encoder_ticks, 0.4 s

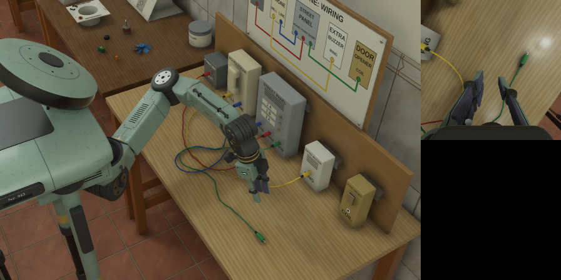R joints -33 106 70 118 -103 -88 -27, 615 -239 88, 19 -19 -96, -87 -48 -8, 30. Torso joints 573. Base. Camera -34 -1025 1236, 38 63 -68, 86 -51 1
1669,3258,2845,3387,877,1049,1746,30,573,0,0,2048

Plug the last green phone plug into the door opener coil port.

1766,3233,2857,3407,881,1063,1882,30,573,0,0,2048
